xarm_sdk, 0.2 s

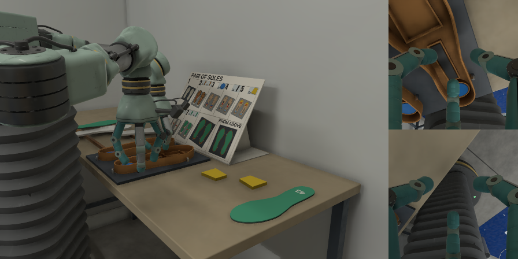R 440 -119 929, 0 0 -100, -69 -72 1, 56, tips 0 -36 147, 31 18 147, -31 18 147. L 434 157 880, 4 -7 -100, 71 -70 8, 47, tips 0 32 147, 27 -16 147, -27 -16 147. Base. Camera 604 -780 1176, -6 96 -26, 100 6 -1
right.set_servo_cartesian([439.8, -119.3, 929.2, 179.6, 0.0, -43.9])
right.set_gripper_position(333)
right.move_thumb(0.0, -35.8, 146.5)
right.move_index(31.1, 18.0, 146.5)
right.move_middle(-31.0, 17.7, 146.9)
left.set_servo_cartesian([433.7, 156.8, 879.6, 175.7, 1.4, 45.7])
left.set_gripper_position(279)
left.move_thumb(0.0, 32.0, 146.7)
left.move_index(26.8, -15.7, 146.8)
left.move_middle(-26.6, -15.6, 147.2)
base.move(0.0, 0.0, 0.0)

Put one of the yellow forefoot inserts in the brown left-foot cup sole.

right.set_servo_cartesian([440.3, -119.6, 928.9, 179.6, 0.0, -43.9])
right.set_gripper_position(332)
right.move_thumb(0.0, -35.9, 146.5)
right.move_index(31.2, 18.0, 146.5)
right.move_middle(-30.7, 17.5, 146.8)
left.set_servo_cartesian([500.8, 134.0, 881.0, 178.0, 1.9, 67.0])
left.set_gripper_position(332)
left.move_thumb(0.0, 35.7, 146.6)
left.move_index(30.9, -18.0, 146.7)
left.move_middle(-31.0, -18.1, 147.1)
